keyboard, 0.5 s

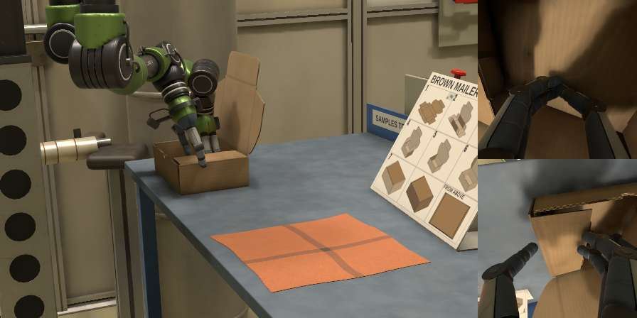R -116 448 1817, 23 95 22, -33 -14 93, 64, tips 0 -40 146, 12 45 146, -12 39 147. L -92 520 1940, 13 94 -32, -33 35 88, 0, tips 0 2 142, 12 -3 145, -12 -3 145. Base. Camera 536, -1 25 97, 100 4 0

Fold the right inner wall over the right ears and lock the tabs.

R> f7 x3 index 0 -4 1
